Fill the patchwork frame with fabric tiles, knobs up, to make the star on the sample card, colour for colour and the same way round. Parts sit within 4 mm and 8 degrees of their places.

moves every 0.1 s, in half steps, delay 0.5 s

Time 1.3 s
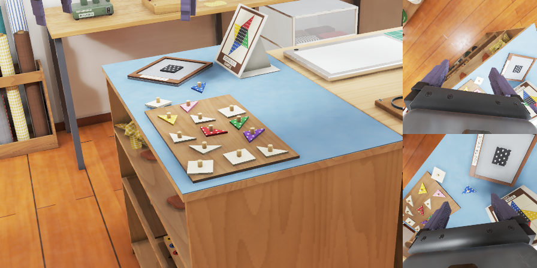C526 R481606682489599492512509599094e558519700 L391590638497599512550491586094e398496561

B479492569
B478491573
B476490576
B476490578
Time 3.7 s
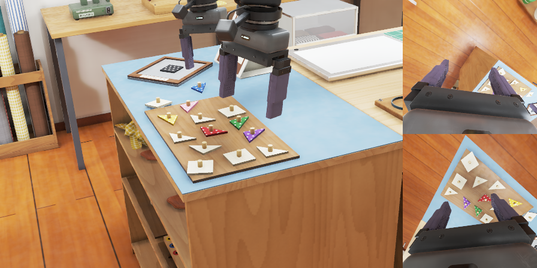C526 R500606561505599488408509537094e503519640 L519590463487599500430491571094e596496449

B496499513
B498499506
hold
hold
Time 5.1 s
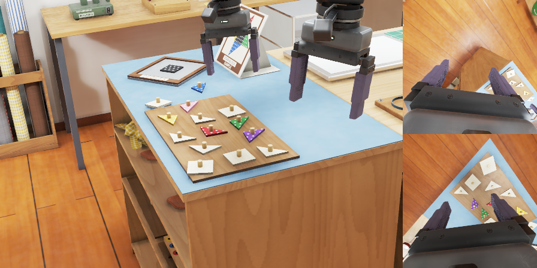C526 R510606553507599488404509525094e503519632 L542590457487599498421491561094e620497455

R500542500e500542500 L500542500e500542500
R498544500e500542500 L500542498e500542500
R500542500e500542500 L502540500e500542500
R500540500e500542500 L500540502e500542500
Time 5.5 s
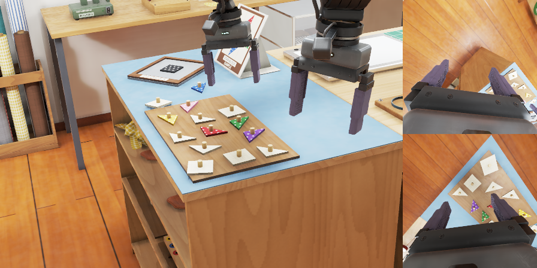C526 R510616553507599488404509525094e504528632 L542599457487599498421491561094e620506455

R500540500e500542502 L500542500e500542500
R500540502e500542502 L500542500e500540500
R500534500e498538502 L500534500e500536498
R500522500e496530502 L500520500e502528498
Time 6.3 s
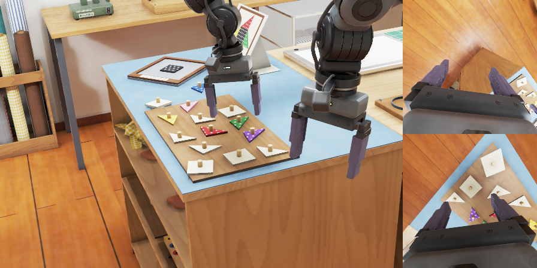C526 R510634553507599488404509525094e504547632 L542618458487599498421491561094e620525455

hold
E497500
E484501
E461502
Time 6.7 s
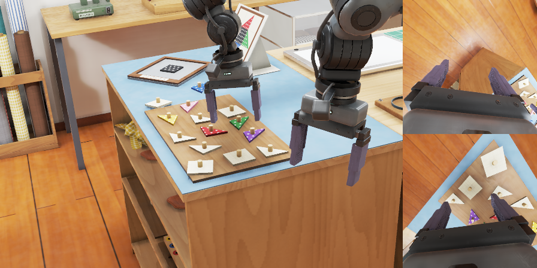C526 R510636553507599488404509525094e503549632 L542619457487599498421491561094e620526454

E433503
E404504
E379505
E359506
E345507
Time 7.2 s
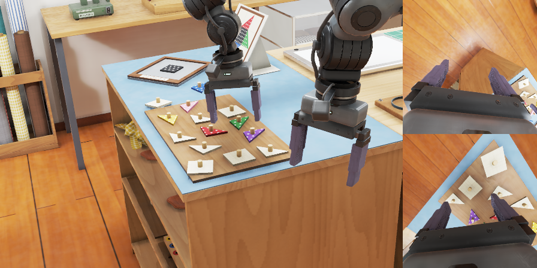C526 R510636553507599488404509525094e503549632 L542619457487599498421491561094e620526455

E336507
E335507
E340507
E353507
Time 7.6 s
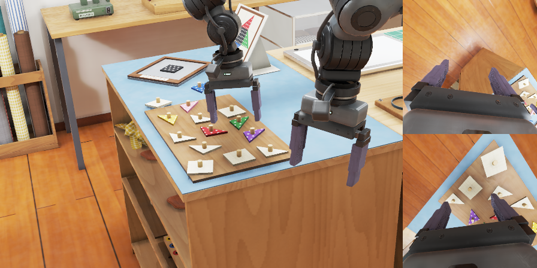C526 R510636553507599488404509525094e503549632 L542619458487599498421491561094e620526455

E372506
E396505
E425503
E455502
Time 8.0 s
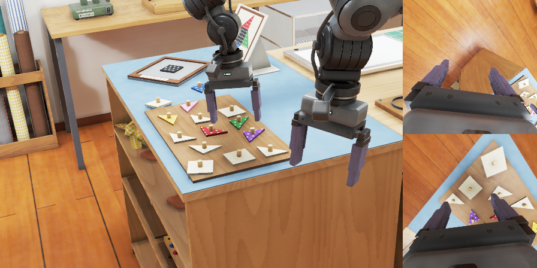C526 R510636553507599488404509525094e503549632 L542619458487599498421491561094e620526455

hold
hold
hold
hold
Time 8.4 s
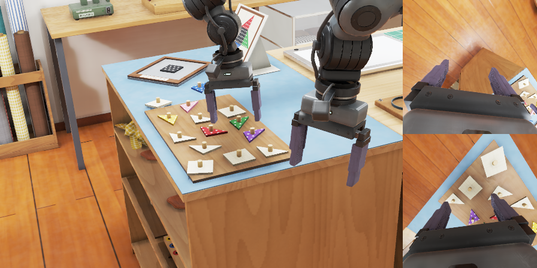C526 R510636553507599488404509525094e503549632 L542619458487599498421491561094e620526455

hold
hold
R493502495495504503500
R486506491487508505500
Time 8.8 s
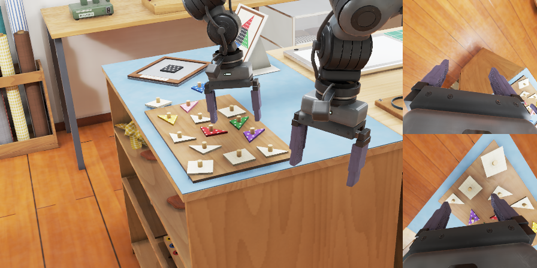C526 R510636553507599488404509525094e503549632 L542619458487599498421491561094e620526455

R479508490479512508500
R473510489476514511460
R473510487474514512460
R473510487474516514460
R473510487474516514500
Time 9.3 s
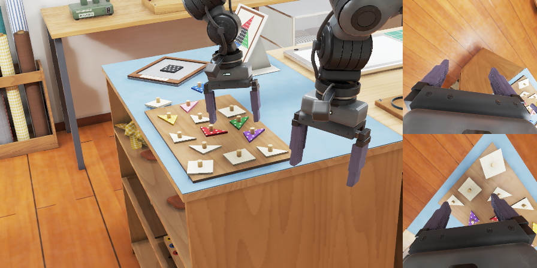C526 R509637552504599484404509527094e503549635 L542619457487599498421491561094e620526455

R475510487474516514500
R473510487475516516460
R475512487477516517463
R473510487477516517500
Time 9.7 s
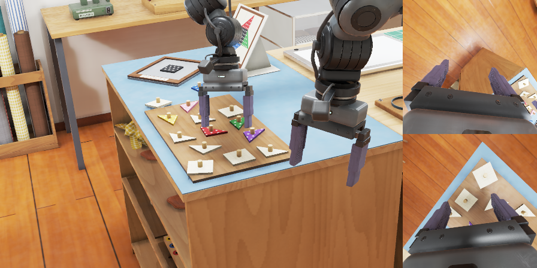C526 R503639549492594466407506537094e504553646 L542619458487599498421491561094e620526455

R475510487477516517500
R478510490479516517500
R480508492481514514500
R484506493484510512500
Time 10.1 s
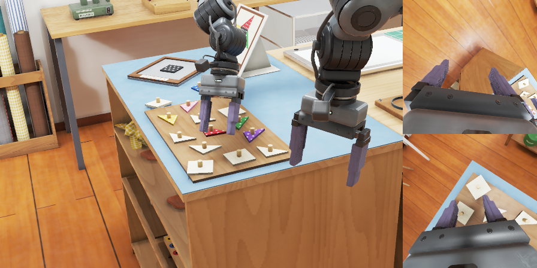C526 R497641546477585452412503547053e506556653 L542620458487599498421491561094e620526455

R489504494490508508500
R495502495495504505500
hold
hold
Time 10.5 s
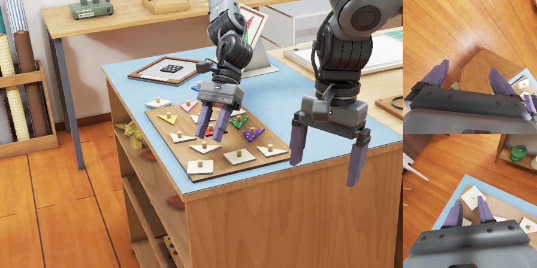C526 R492643544462573443417501556036e509559654 L542620457487599498421491561094e620526455

hold
R495512495
R492522490
R488528484
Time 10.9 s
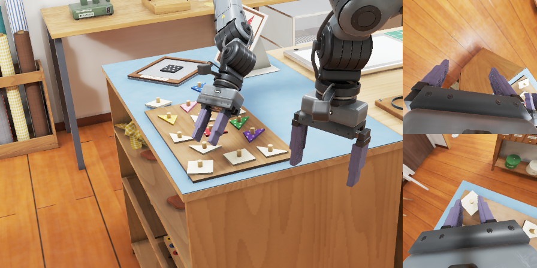C526 R490644543457568441419500559036e511560654 L542619457487599498421491561094e620526455

R488532482
R488528484
R491522488
R492516491
R495510495
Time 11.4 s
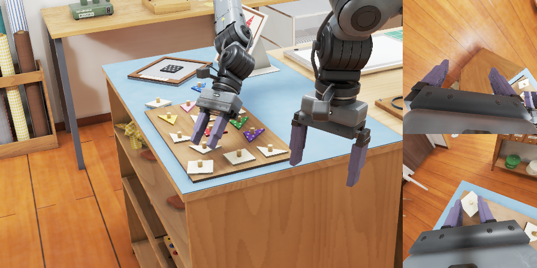C526 R489647542457568441419500559036e512562650 L542620458487599498421491561094e620526455

R500504498
R500502500
R500502500500500500464
R500500500
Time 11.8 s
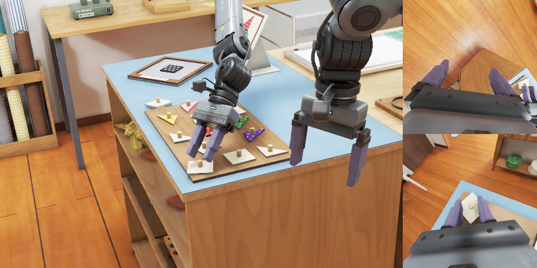C526 R487653538457568441419500559036e514563644 L542619457487599498421491561094e620526455

hold
hold
hold
hold
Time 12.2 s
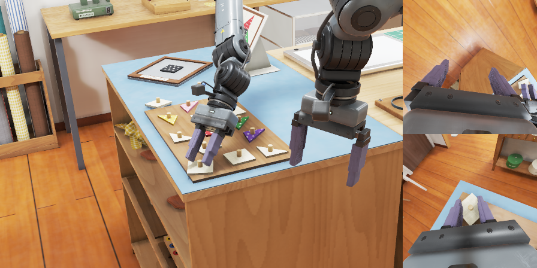C526 R486654538457568441419500559036e515564644 L542620458487599498421491561094e620526455

hold
hold
hold
hold
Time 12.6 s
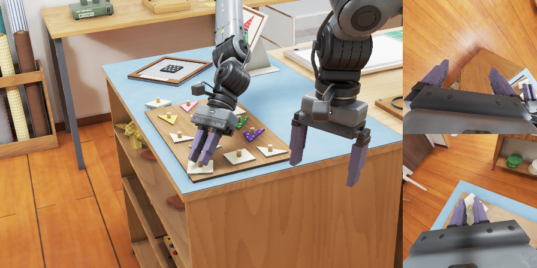C526 R486654538457568441419500559011e514564644 L542620458487599498421491561094e620526455

R500488500
R501474504500502500500
R498462527500510500500
R495456554500518502500
R495464581500524502500
R495478599500532500500
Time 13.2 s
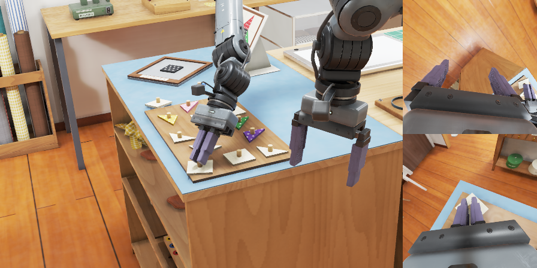C526 R486653538457568441419500559010e514563644 L542620457487599498421491561094e620526455

R496492607498534500500
R497498609498536502500
R495500611500536502500
R495500610500536502500
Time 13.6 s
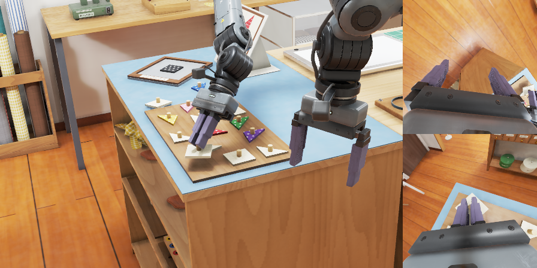C526 R486644549450568447427500569010e511561656 L542619458487599498421491561094e620526455

R495502611500536502500
R497502611500536502500
R497502611498536502500
R497502611498536502500
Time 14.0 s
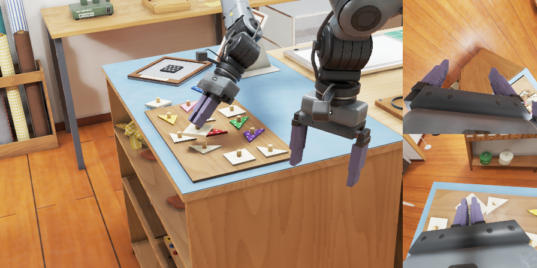C526 R485643573437568462448500585010e513560670 L542620457487599498421491561094e620526455

R497502611500536502500
R495500611500536502500
R495500611500534502500
R497500611500534500500
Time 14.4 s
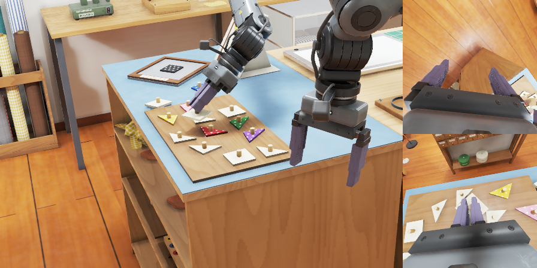C526 R484643598429567480473500596010e516559680 L542620458487599498421491561094e620526455

R497502609498536500500
R497502609498536502500
R497500611500536502500
R497500611500536500500
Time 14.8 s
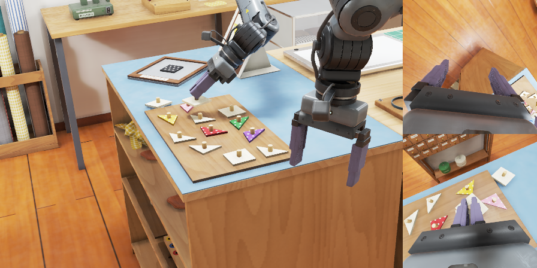C526 R484643622425566499499500600010e519557688 L542619457487599498421491561094e620526455

R497500609498534500500
R499500611498534500500
R499500609500534500500
R499500609500534500500
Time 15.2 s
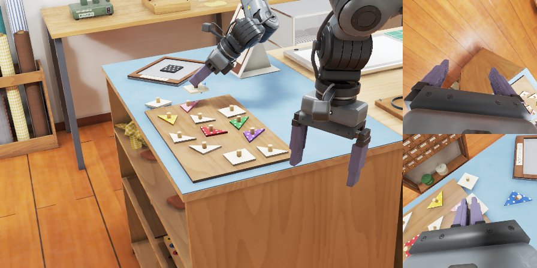C526 R484643647427566519526502596010e524554698 L542619457487599498421491561094e620526455

R499498609498536500500
R501498608498536500500
R500500606498534500500
R500500606498534500500
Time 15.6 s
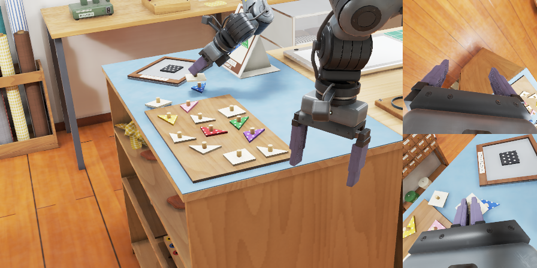C526 R483643672435566537551503586010e530548709 L542620458487599498421491561094e620526455

R498500607498534500500
R498502605498534500500
R498506597498532500500
R500510586498528500500
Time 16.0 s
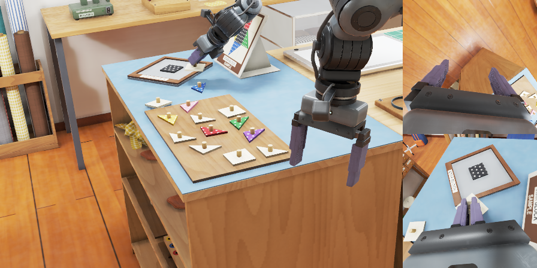C526 R483643696446566552572504569010e540541719 L542620458487599498421491561094e620526455

R498516560498518500500
R499520535498510500500
R499514515500506500500
hold
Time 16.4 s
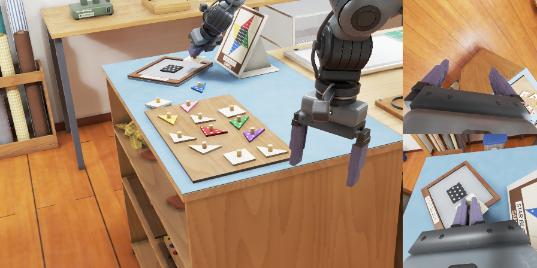C526 R483644719461567563587505549010e551540724 L542620458487599498421491561094e620526455

R498500498
hold
R500502498
R500508498
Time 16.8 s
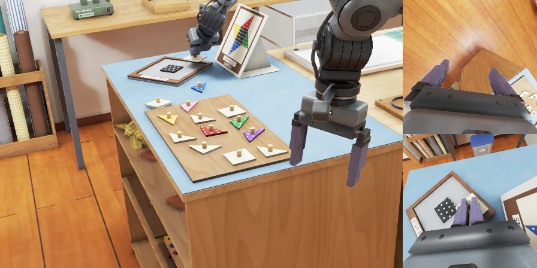C526 R484648728468567566592505539010e554543722 L542620457487599498421491561094e620526455

R500514498
R500514498
R498512498
R500512500
R500510500
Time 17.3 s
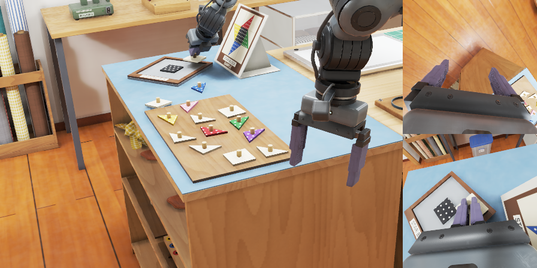C526 R483648728468567567592505539010e554544722 L542620458487599498421491561094e620526455

R502508500
R504508501
R502508502499500496500
R500506500501500494500
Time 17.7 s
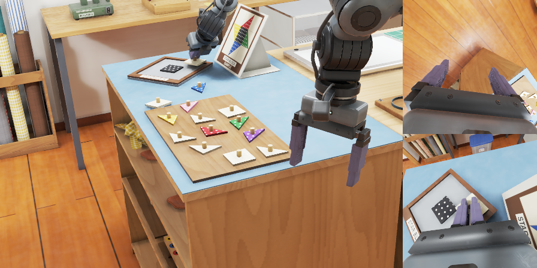C526 R483651728468567567592505539010e553546720 L542620458487599498421491561094e620526455

R500506500503500493500
R500504500503498493500
R500504500
hold
